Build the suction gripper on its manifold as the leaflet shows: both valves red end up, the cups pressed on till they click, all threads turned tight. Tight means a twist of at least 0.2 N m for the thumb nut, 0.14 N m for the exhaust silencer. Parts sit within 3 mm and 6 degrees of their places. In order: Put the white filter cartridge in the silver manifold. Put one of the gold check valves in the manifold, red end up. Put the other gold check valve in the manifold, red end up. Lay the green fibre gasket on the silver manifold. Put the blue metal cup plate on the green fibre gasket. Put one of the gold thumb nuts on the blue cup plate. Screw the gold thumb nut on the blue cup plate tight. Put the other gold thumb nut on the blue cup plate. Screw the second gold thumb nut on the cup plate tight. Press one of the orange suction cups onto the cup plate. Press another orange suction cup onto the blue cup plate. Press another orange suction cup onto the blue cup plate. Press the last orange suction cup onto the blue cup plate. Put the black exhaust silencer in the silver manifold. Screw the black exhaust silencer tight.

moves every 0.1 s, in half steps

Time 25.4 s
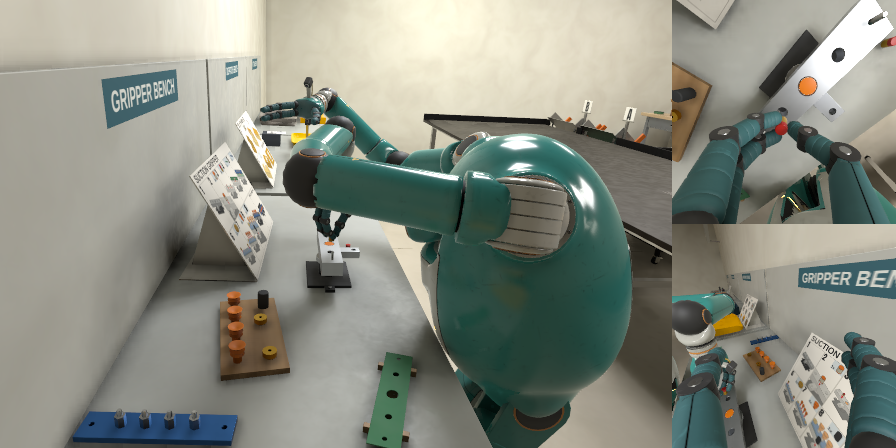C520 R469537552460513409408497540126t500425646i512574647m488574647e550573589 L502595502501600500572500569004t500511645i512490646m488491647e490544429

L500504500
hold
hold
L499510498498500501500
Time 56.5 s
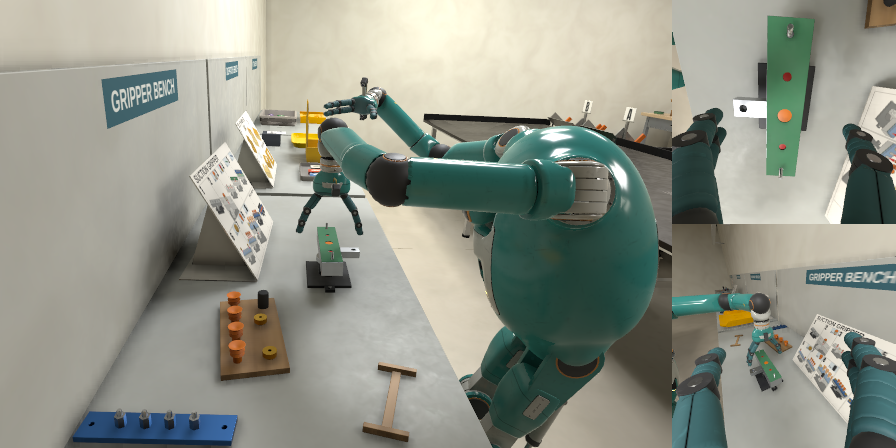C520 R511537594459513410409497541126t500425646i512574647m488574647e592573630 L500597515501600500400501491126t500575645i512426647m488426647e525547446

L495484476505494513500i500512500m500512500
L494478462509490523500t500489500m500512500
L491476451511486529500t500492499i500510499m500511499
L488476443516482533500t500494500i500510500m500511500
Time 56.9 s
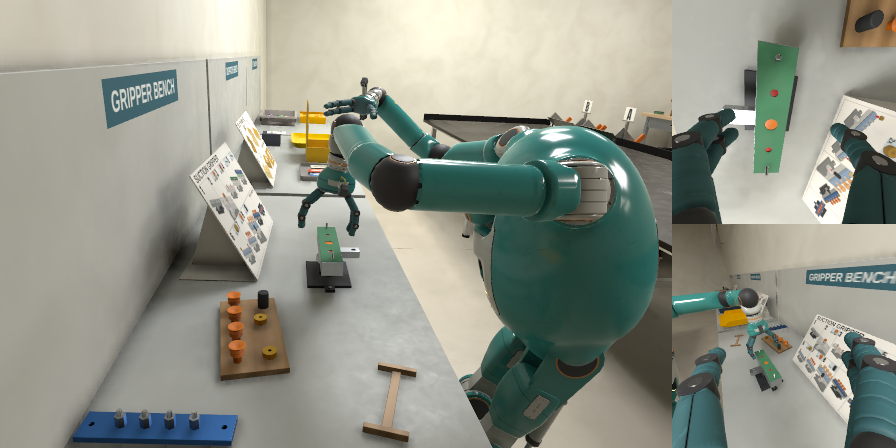C520 R511537594459513410409497541126t500425646i512574647m488574647e592573630 L498592506482598506403484482102t500560646i512441647m488442647e526545434

L485476437518480534500t500494500i500511500m500512500
L487476433516476535500t500494500i500511500m500512500
L486480431515474531500t500493500i500511500m500512500
L485484431515472525500t500493500i500511500m500511500
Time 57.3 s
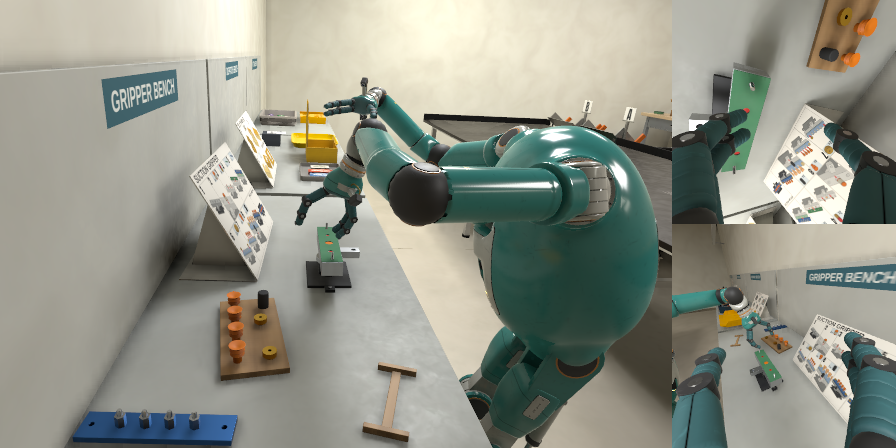C520 R511537594459513410409497541126t500425646i512574647m488574647e592574630 L494587492457590512415465462081t500553646i512454647m488456647e531544414

L482488429514472521500t500492500i500510500m500505500
L482496428512472517500t500492500i500505500m500504500
L482502428512472515500t500491500i500504500e536496442
L480508430512474515500t500501500i500501500m500501500
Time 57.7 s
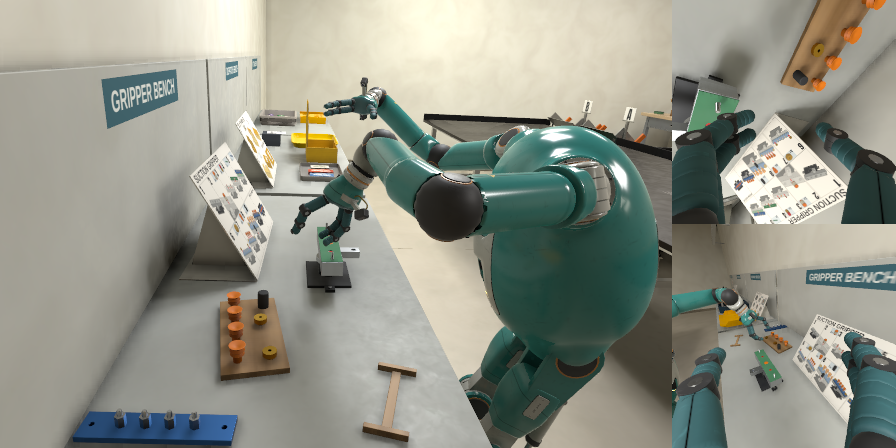C520 R511537594459513410409497541126t500425646i512574647m488574647e592573630 L490586476444582509430459442066t500543646i512461647m488461647e539544400

L483514431509476513500t500500499i500505500m500504500
L485522435509478513500t500497500i500501500m500501500
L486526441511482513500
L487528451509486511500t500495500
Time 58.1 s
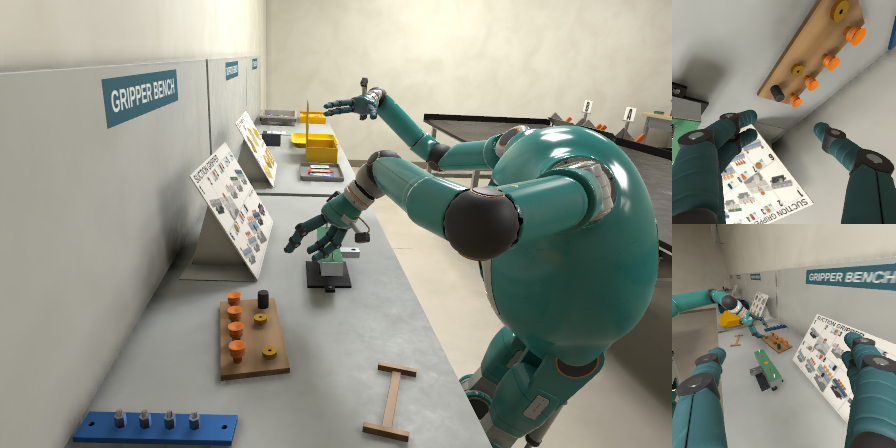C520 R510537594459513410409497541126t500425646i512574647m488574647e592573630 L486591463435576507444458429062t500542646i512462647m488462647e547546389

L490526461507490509500t500498500i500502500m500502500
L493524469505492508500t500498500i500499500m500499500
L495518476505496506500m500499500
L497510486i500499500m500499500
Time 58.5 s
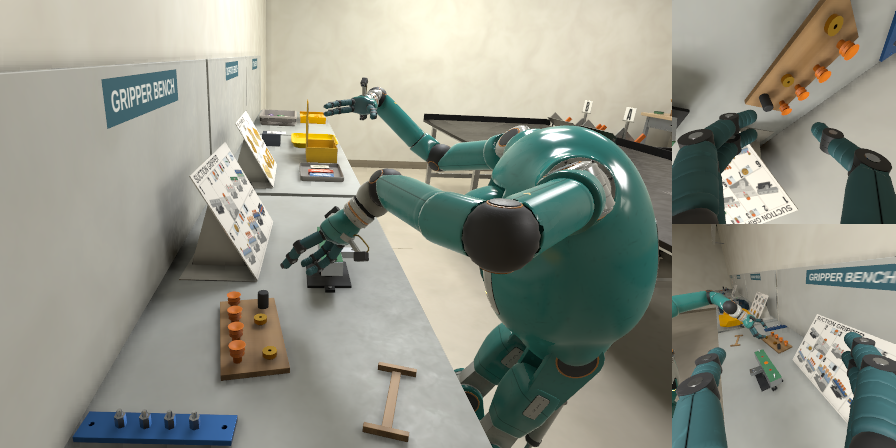C520 R510537594459513410409497541126t500425646i512574647m488574647e592573630 L485595457431572506449458425060t500539646i512462647m488462647e552548384

hold
hold
hold
B503502500
B511508500
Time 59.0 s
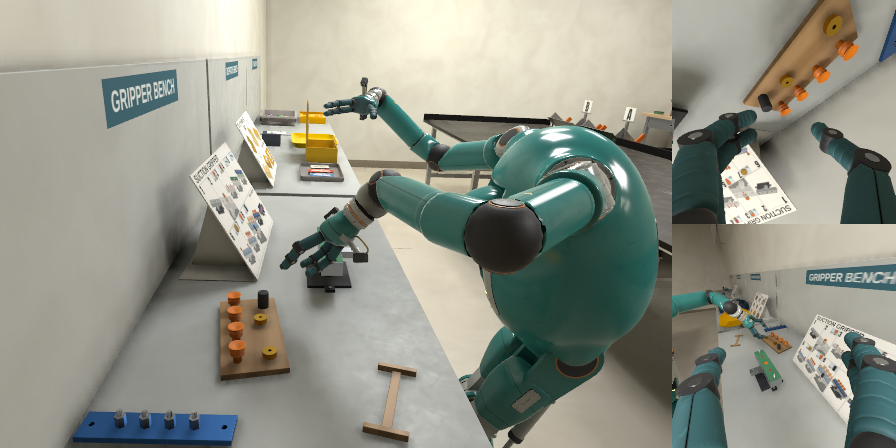C520 R510537594459513410409497541126t500425646i512574647m488574647e591573630 L484595456431572506449458425060t500539646i512462647m488462647e553548384

B523517499
B534524499
B540529499
B542530499
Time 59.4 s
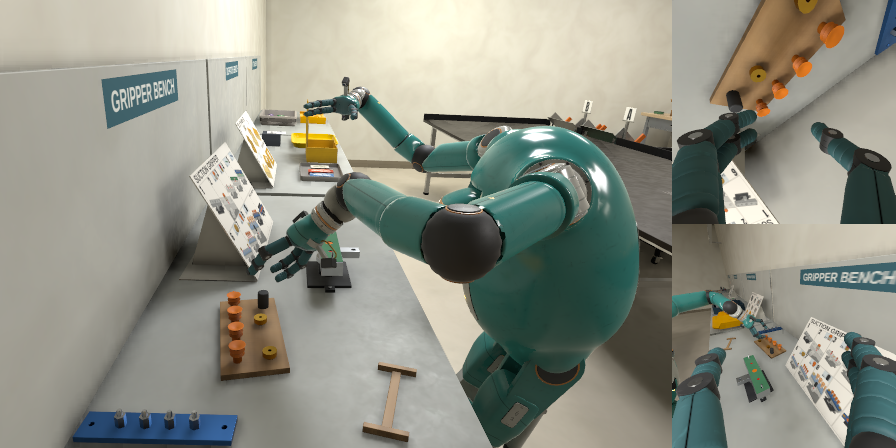C520 R493537586459513410409497541126t500425646i512574647m488574647e578573623 L467595448431572507449458425060t500539646i512462647m488462647e538548377

B539527499
B531522499
B520514499
B508506499
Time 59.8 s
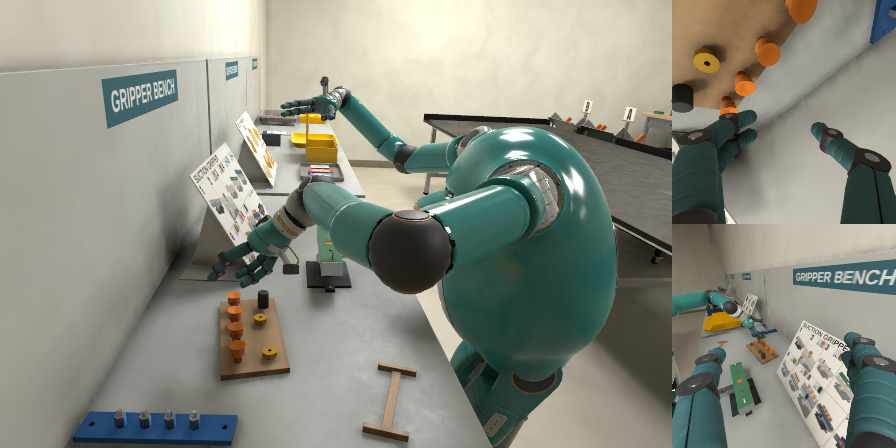C520 R479537580459513410409498541126t500425646i512574647m488574647e562573616 L453596442432573507449459425060t500539646i512462647m488462647e522548370

hold
hold
hold
hold
